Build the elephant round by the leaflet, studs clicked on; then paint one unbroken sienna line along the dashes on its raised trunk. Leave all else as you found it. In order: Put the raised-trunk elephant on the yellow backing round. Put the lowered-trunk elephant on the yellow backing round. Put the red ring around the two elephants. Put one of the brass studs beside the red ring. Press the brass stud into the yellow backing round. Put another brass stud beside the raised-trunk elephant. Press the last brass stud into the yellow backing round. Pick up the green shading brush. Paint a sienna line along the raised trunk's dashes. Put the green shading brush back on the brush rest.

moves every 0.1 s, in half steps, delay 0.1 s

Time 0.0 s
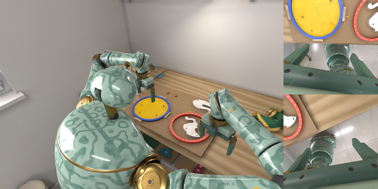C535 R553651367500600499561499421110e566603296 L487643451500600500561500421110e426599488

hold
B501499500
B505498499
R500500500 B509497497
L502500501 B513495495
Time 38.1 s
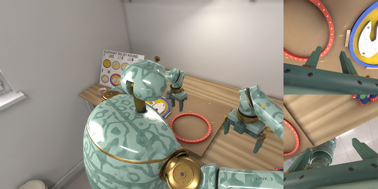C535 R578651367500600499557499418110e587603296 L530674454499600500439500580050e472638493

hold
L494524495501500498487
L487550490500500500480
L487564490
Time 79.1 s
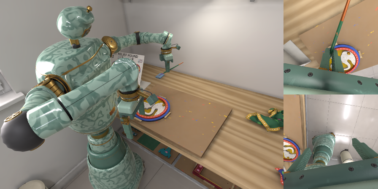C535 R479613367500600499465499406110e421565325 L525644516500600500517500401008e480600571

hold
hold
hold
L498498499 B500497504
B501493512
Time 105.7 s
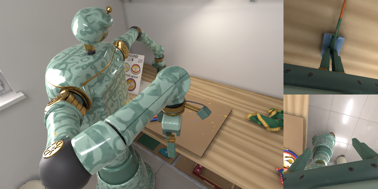C535 R510613346500600499474499404110e456565299 L512692590494600494575500434008e476587558

L498498499500500500516
hold
L499500502
hold
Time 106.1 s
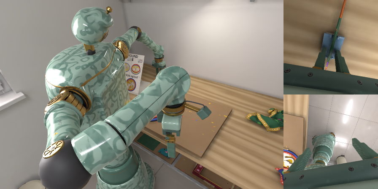C535 R510613346500600499474499404110e456565299 L512692590494600494575500434024e476586558

L500490500
L498474499
L500454500500500500506
L500436500
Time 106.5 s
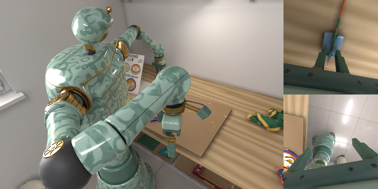C535 R510613346500600499474499404110e456565299 L512687590494600494575500434024e475582559

L500420500500500500532
L499410502
L502412501499500502524
L502420501
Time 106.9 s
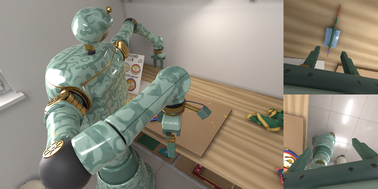C535 R510613346500600499474499404110e456565299 L512669590494600494575500434080e470570558

L499440502
L499460502
L500478500
hold
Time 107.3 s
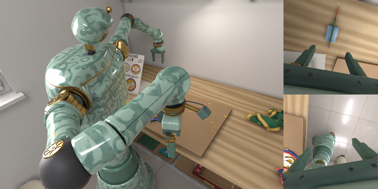C535 R510613346500600499474499404110e456565299 L512659590494600494575500434080e467564557

hold
hold
hold
hold
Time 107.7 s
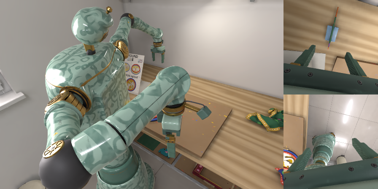C535 R510613346500600499474499404110e456565299 L512659590494600493575500434080e467564557

hold
hold
hold
hold
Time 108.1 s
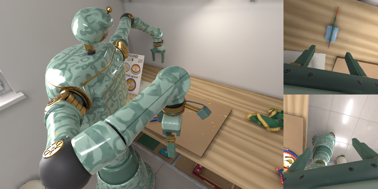C535 R510613346500600499474499404110e456565299 L512659590494600493575500434080e467565557

hold
hold
hold
hold
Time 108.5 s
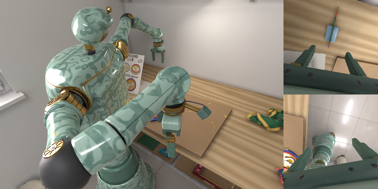C535 R510613346500600499474499404110e456565299 L512659590494600493575500434080e467565557

hold
hold
hold
hold
